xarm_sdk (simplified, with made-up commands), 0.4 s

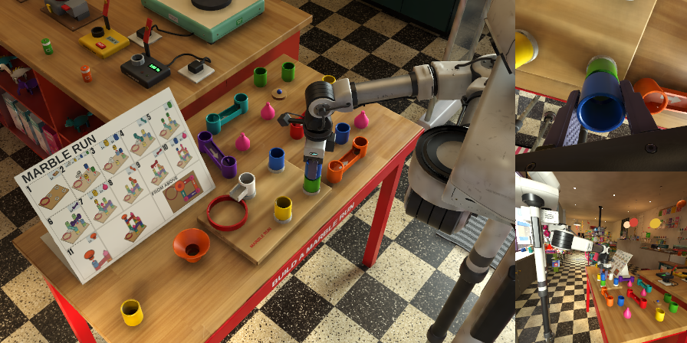R 554 -221 108, 0 0 -100, 29 -96 0, 41. Base. Camera 239 679 1145, 31 -59 -74, -89 -46 0
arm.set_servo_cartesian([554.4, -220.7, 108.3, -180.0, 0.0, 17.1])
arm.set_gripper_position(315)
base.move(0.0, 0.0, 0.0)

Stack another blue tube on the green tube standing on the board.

arm.set_servo_cartesian([554.7, -221.4, 100.3, -180.0, 0.0, 17.0])
arm.set_gripper_position(239)
base.move(-0.2, -0.2, 0.0)
